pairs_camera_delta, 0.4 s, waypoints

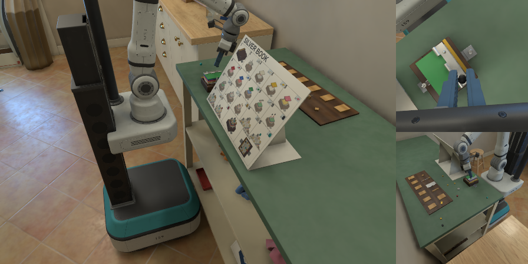R 86 -308 1233, -32 67 67, 23 -63 74, 11. Base. Camera 1506, -1 -77 -64

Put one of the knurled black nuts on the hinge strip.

position x=-2 y=+5 z=+2 rotation rx=-0.2 ry=-0.4 rz=-0.1 grip=-11
